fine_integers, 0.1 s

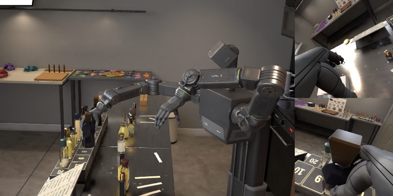R 644 -347 1124, 23 44 -87, 90 -44 1, 58, tips 12 6 105, 19 77 105, 3 76 105, -11 68 102, -23 71 92. L 448 170 1307, 0 0 -100, -100 0 0, 81, tips 13 10 103, 18 -89 104, 3 -89 105, -11 -90 102, -24 -88 86. Base. Camera 1051 1401 1810, -37 -89 -28, -93 38 2
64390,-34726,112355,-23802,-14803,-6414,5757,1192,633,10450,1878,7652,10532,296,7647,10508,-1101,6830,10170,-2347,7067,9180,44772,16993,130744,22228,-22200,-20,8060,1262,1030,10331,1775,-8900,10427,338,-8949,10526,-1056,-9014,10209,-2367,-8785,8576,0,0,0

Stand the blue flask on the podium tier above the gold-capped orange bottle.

66470,-36675,110802,-23576,-15198,-6379,4242,1751,4631,9351,1663,5153,10231,383,6195,10308,-1048,6631,10171,-2343,7023,9174,44736,17017,130745,22224,-22196,-17,8060,1260,1030,10331,1776,-8900,10427,338,-8949,10526,-1057,-9014,10209,-2368,-8784,8576,1,-7,1
